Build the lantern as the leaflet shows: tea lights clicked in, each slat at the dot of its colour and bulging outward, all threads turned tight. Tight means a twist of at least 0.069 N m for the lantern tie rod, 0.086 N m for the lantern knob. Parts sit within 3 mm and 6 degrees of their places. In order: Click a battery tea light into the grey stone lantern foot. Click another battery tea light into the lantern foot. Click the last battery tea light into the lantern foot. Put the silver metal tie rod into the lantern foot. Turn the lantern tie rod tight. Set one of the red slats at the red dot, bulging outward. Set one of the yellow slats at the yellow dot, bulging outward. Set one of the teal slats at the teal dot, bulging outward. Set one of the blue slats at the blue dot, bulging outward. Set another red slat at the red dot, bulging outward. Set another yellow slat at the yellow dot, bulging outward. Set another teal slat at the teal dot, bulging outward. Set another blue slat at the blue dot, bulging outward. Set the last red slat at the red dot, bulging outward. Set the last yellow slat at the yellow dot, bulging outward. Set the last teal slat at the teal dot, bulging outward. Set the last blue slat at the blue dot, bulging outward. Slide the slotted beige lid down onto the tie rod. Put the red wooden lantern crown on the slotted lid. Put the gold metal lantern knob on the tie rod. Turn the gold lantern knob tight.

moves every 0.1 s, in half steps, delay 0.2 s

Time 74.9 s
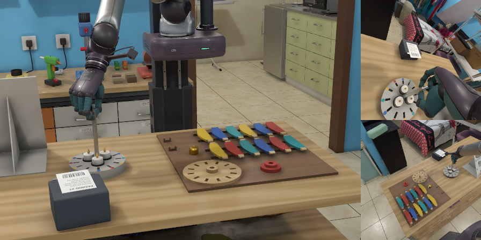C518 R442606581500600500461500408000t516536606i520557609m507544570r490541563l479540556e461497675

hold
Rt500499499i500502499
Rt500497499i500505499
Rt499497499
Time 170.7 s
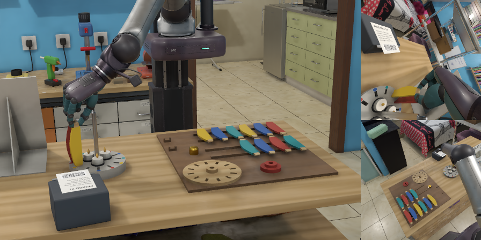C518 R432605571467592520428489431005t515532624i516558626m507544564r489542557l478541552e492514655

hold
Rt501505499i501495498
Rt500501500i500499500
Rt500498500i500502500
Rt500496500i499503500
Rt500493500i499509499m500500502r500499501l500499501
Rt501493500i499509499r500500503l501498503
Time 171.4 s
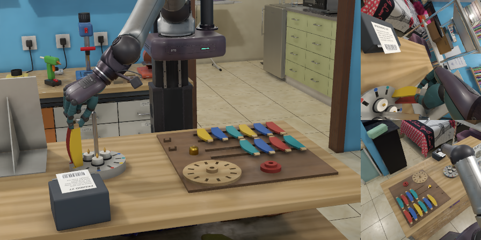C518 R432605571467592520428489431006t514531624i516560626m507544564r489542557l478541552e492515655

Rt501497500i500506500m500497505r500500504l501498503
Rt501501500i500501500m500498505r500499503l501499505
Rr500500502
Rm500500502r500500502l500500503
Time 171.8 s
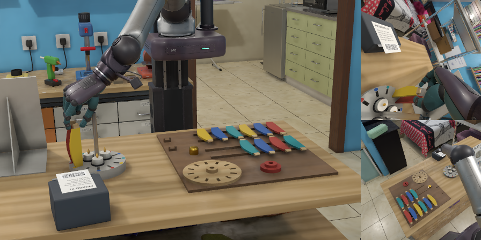C518 R432606571467592520428489431017t515524624i515569625m507542568r490542561l479539555e492515655

R499496503m500500502r500500502l500500502
R499494503r500500502l500500502
R500482504m499501502r500500502
R500454504
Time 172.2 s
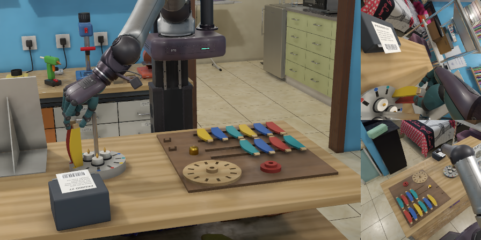C518 R432606571467592520428489431014t515526624i515568625m507542571r490541564l478539559e492515655

R510422505499502498500r500499501
R533394515498504497500m500501501
R562398527496510493500r500499501
R598434542495514492500m500501501
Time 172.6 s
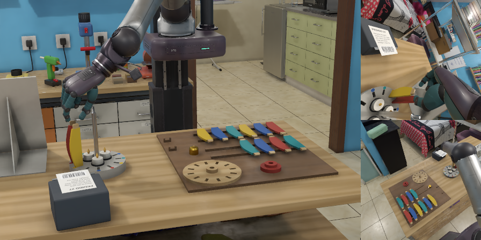C518 R434596571468593519428489432015t515526624i515568625m506543573r490541565l478539560e492508658

R626478553494518490500
R640516561494518490500e575458528
R646536562493520488500m500500501
R644544563491520489500
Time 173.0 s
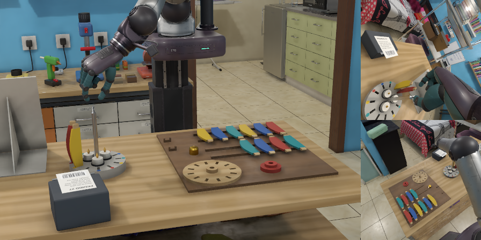C518 R451589579474595518422491438015t515526624i515568625m506543574r490540566l478539560e502497664

R644546563491520489500
R644548563491518489500
R644548563491518489500
R644548563491518489500
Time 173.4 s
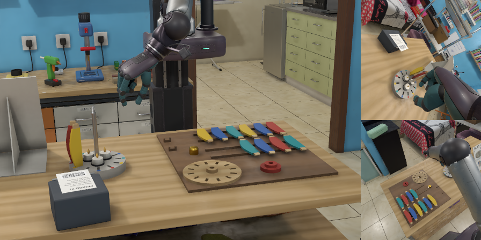C518 R474597588482597515415493447015t515526624i515568625m506543574r490540566l478539560e515494668

R644548563491520489500e569504520
R644548563491520489500e568508521
R642548564492520491500e568512521
R644548563490518492500e570516522
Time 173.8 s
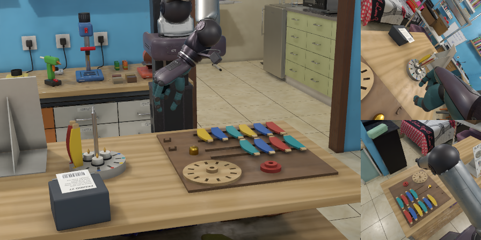C518 R495604597488599512411495456015t515526624i515568625m506543574r490540566l478539560e524494671

R643548561490518492500
R643548561487518491500
R641550562489518490500
R642552564489518490500
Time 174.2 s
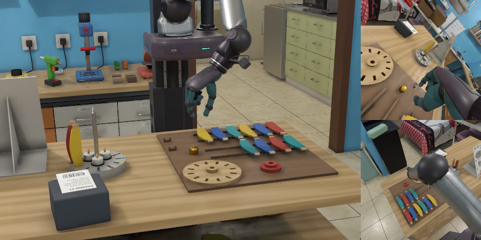C518 R518611607494600507406497465015t515526624i515568625m506543574r490540566l478539560e535496675

R632552559490516492500
R609556549491514494500
R579552535493510497500
R544536522496506498500
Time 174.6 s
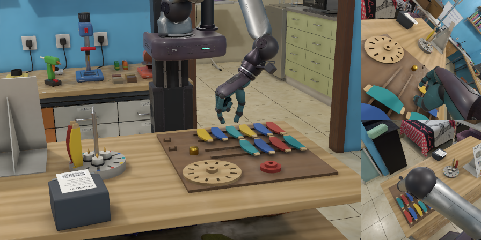C518 R543621617499600501403499475015t515526624i515568625m506543574r490540566l478539560e550502681

hold
hold
hold
hold
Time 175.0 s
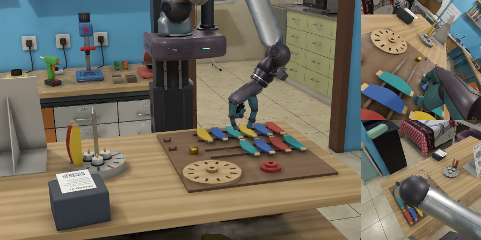C518 R549626620500600499402500478015t515526624i515568625m506543574r490540566l478539560e554506681

hold
hold
R496498500
R493498500
hold
R496498500
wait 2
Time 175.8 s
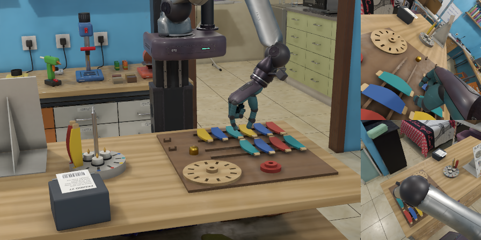C518 R548626620500600499402500478015t515526624i515568625m506543574r490540566l478539560e553506681

R497526502e501520487
R497550502
R497562502
R498556501
R497536502
